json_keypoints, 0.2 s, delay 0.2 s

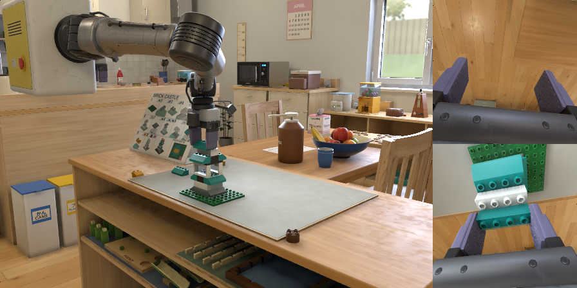R 323 -356 173, 1 0 -100, 6 -100 0, 62. L 372 525 333, 0 0 -100, 0 -100 0, 94. Base. Camera -397 -1330 413, 61 77 -20, 78 -62 -1
{"right": {"points": [322.3, -356.2, 292.7, 320.4, -315.0, 172.8, 325.4, -397.2, 172.7]}, "left": {"points": [372.3, 525.3, 453.1, 372.4, 468.4, 333.1, 372.4, 582.4, 333.1]}, "base": [0.0, 0.0, 0.000]}

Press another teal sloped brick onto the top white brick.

{"right": {"points": [322.4, -356.1, 292.7, 320.1, -309.4, 172.8, 325.7, -402.6, 172.7]}, "left": {"points": [372.3, 525.3, 453.6, 372.3, 468.3, 333.6, 372.3, 582.3, 333.6]}, "base": [0.0, -0.1, 0.000]}
